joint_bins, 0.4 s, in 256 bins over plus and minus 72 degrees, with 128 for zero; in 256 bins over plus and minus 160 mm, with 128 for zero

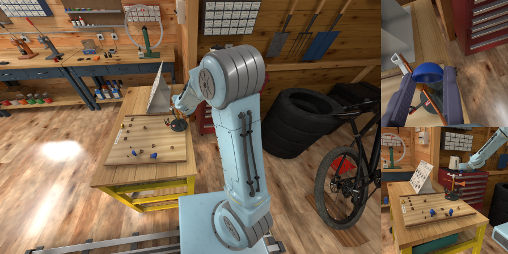R joints -24 24 -6 117 -136 34 -41, 638 117 276, 87 -13 -47, -15 -99 0, 36. Torso joints 583. Base. Camera 19 175 709, 67 -8 -74, -11 -99 0

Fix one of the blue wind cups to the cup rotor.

134 132 130 125 117 127 136 94 128 128 128 128
